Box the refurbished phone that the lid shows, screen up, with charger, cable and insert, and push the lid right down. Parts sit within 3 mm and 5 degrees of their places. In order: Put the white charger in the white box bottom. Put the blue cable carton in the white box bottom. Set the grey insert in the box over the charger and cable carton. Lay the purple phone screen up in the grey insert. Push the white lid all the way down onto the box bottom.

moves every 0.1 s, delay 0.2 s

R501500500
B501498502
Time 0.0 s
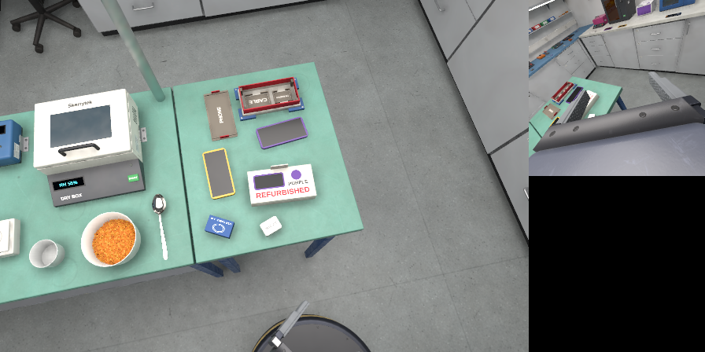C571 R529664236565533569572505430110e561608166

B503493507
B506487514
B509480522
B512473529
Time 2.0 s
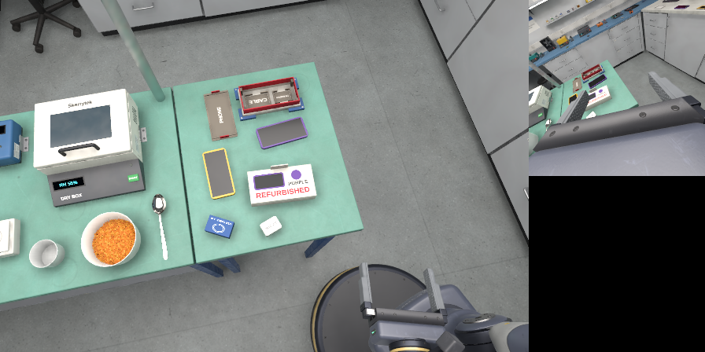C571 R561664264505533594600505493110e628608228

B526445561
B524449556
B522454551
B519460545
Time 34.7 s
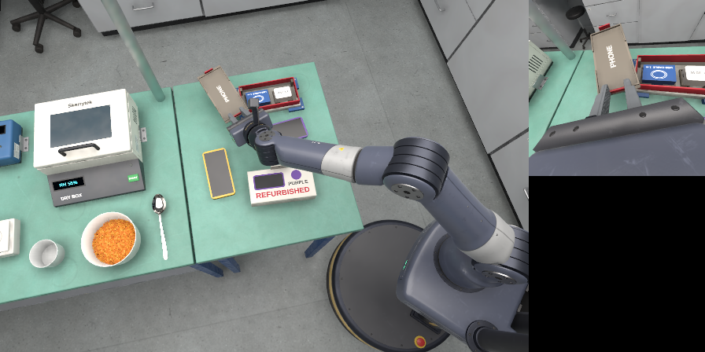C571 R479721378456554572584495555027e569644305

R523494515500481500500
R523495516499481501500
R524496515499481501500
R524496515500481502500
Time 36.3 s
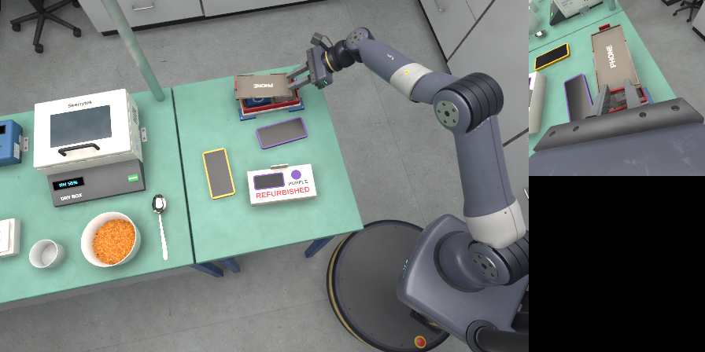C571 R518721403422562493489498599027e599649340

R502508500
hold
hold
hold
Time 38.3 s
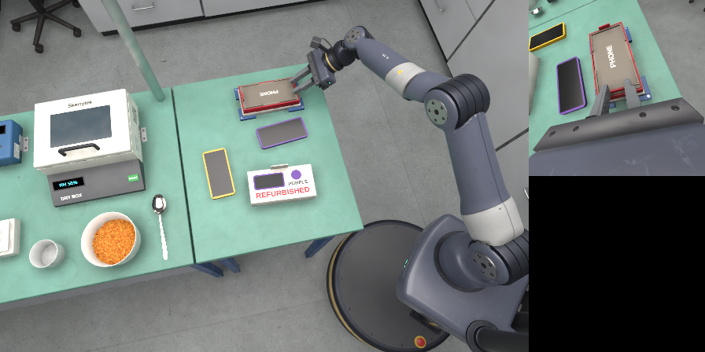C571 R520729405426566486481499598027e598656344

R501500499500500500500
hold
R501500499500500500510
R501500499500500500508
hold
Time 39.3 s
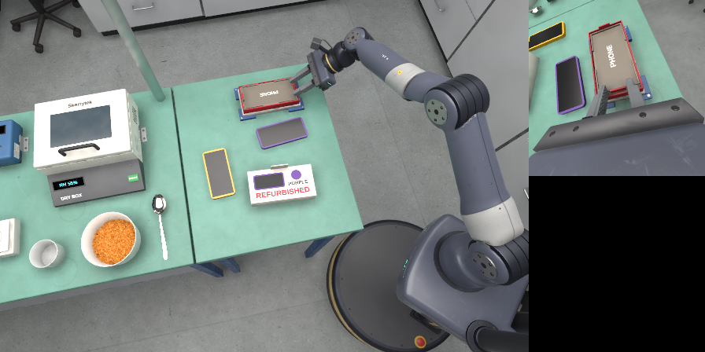C571 R520730404426566486481499598035e598656344

R496479483501498498539
R491483471501498496500
R489489461501497494534
R487495455501496494500
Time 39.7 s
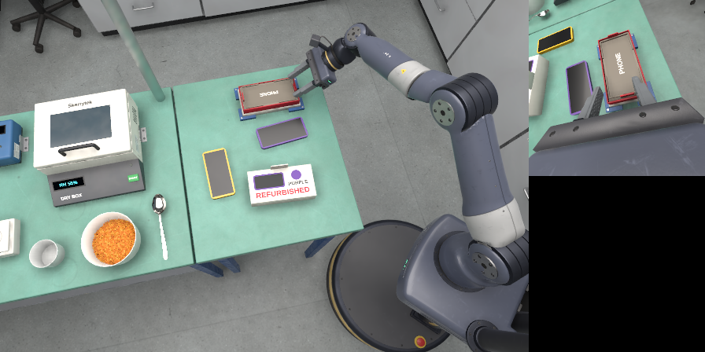C571 R519722400427567486480498598060e598651341

R487502456501496494500
R487510457501497494500
R489516460502497495500
R492521469501497496500
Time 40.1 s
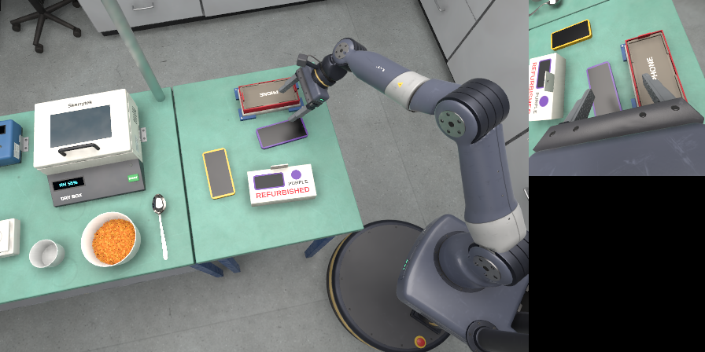C571 R513722381435574484475499597090e595641331

R495523480501498497500
R498522491
R500518496
R501514499
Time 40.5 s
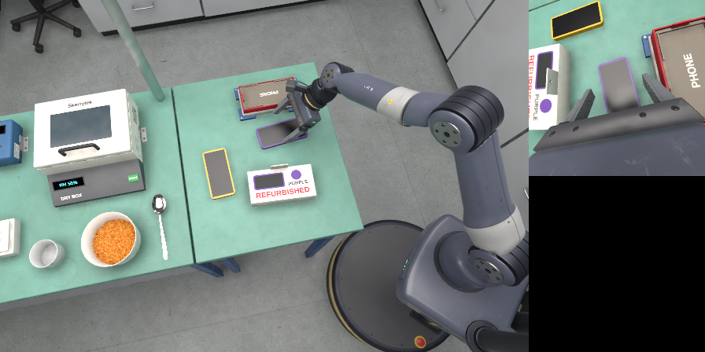C571 R510730370439577483472499596090e591639326

R501511500
R501506500
hold
hold
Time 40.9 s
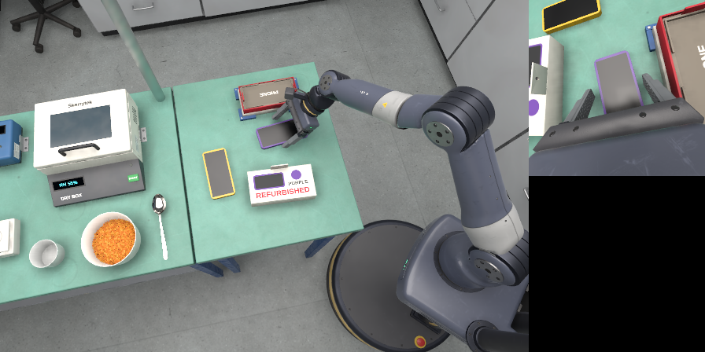C571 R509737369439578483472499596090e589642327

hold
hold
R502499500
hold
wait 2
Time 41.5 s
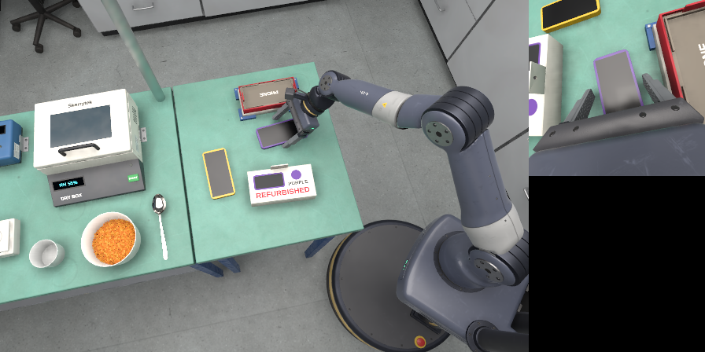C571 R510738370439578483472499596090e589643327

R501500500
R501502500500500500492
hold
hold
R501499499500500500492
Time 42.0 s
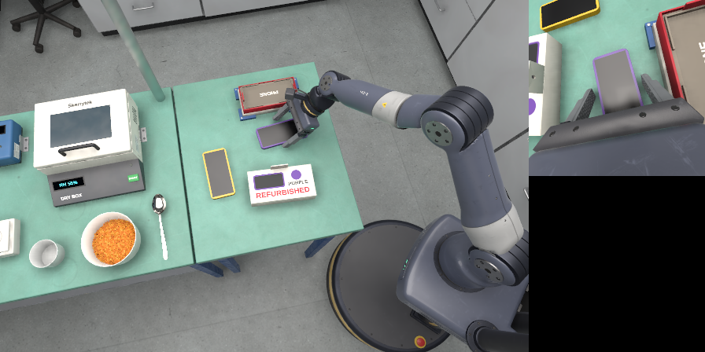C571 R510738370439578483472499596082e589643328

hold
R501499499500499500492
hold
hold
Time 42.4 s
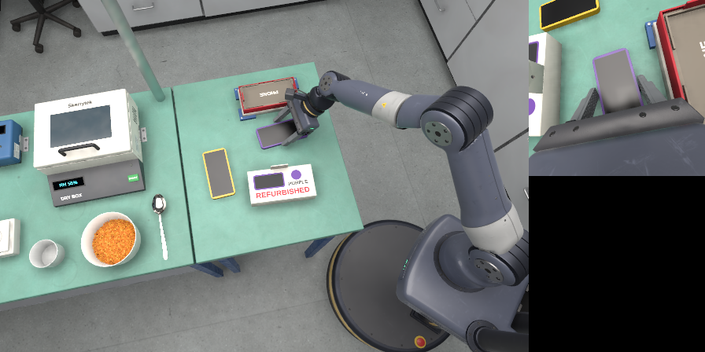C571 R510738370439578483471499596072e588643328

hold
R501499500500500501492
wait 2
R500493500500500500500
R500486501
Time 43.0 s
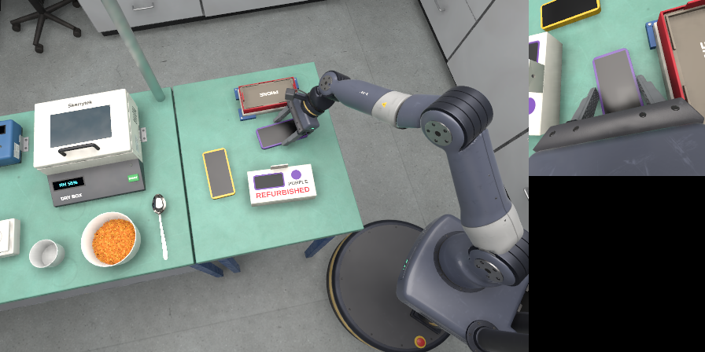C571 R510738370439577482471499596072e589643328

R499476504500501500500
R498470510
R494467521500502500500
R491468530500503500500
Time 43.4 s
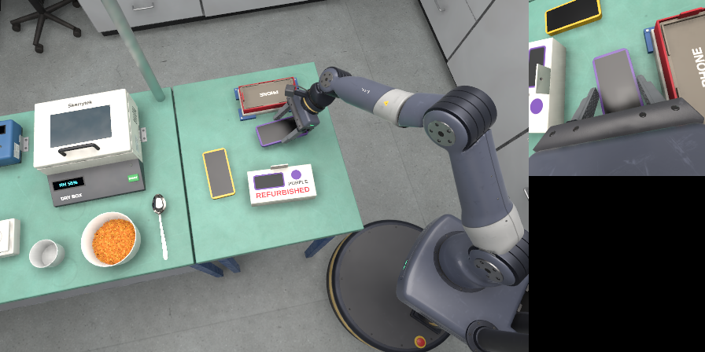C571 R509733370439578483472499596072e590641327

R489473537500504500500
R488480539500504501500
R489490538500503501500
R489498535501503500500
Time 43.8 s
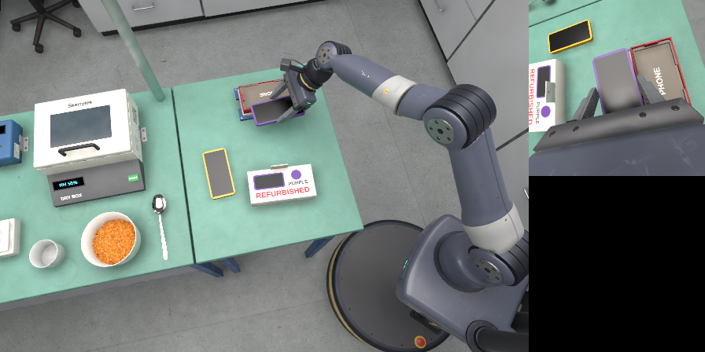C571 R506720382439578485475499597072e590644330

R491509528501503500500
R494517521500503501500
R498518511
R500513504
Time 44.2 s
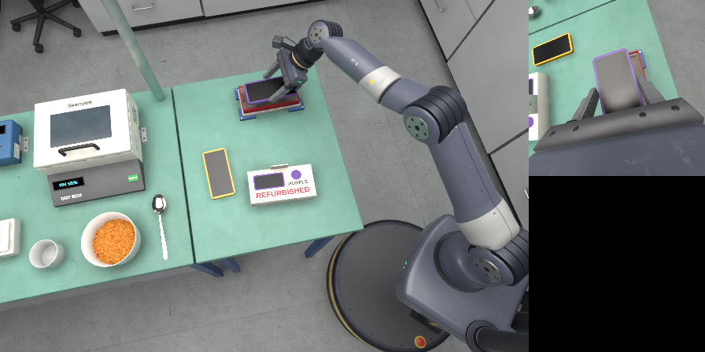C571 R501720397439578488479499598072e586658338

R500506500
hold
hold
hold
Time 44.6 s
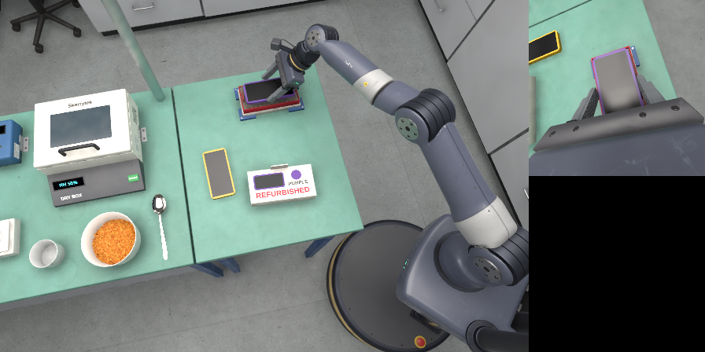C571 R500726401438577488481499598072e585664340

hold
R501499499
R501500499
R501502500
R501504500
R501505499
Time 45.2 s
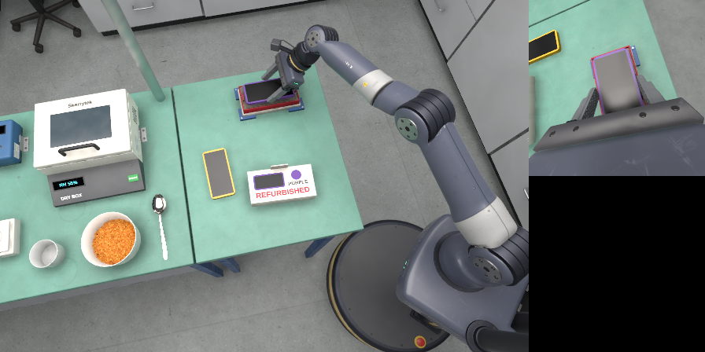C571 R500727400438577488481499598072e585664340

R501504499
R501503499
R501502499
hold
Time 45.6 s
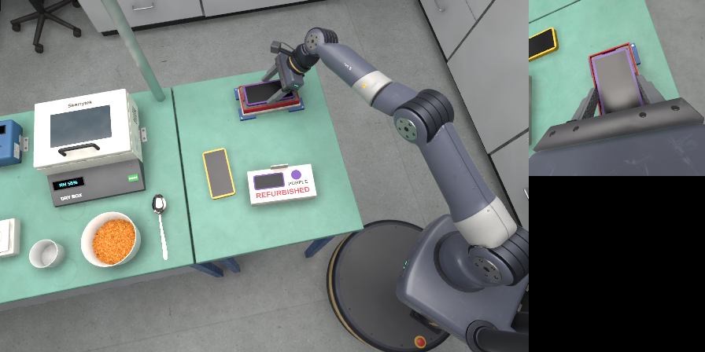C571 R500729401438577488481499598072e585665341

hold
R501500499500500500510
R501500499500500500508
hold
hold
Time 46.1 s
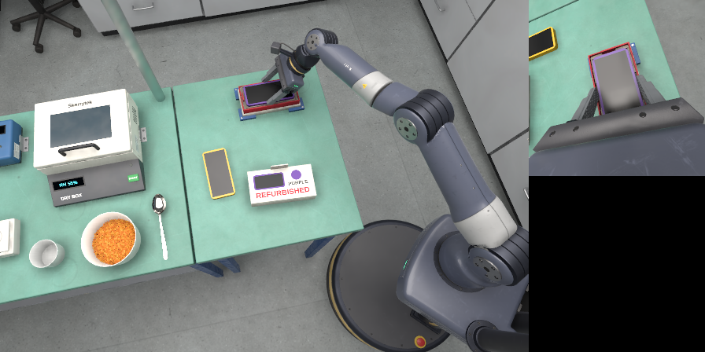C571 R500729401437577489481499598073e585665341

R501495500
R501488499
R501481493500500500507
R502478481
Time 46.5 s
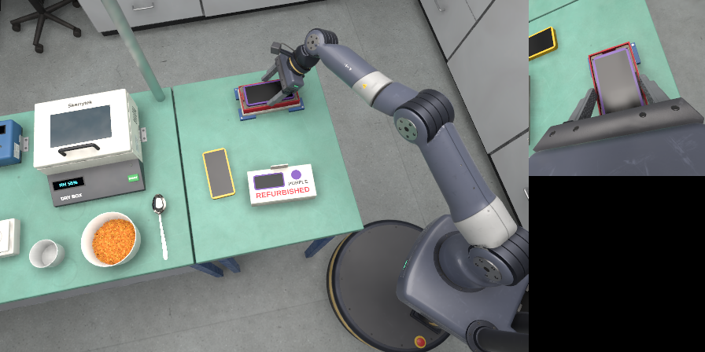C571 R500729401438577489481499598080e585665341

R504478470500501501515
R505481461499501502500
R506485455499501502507
R506488450500501502500
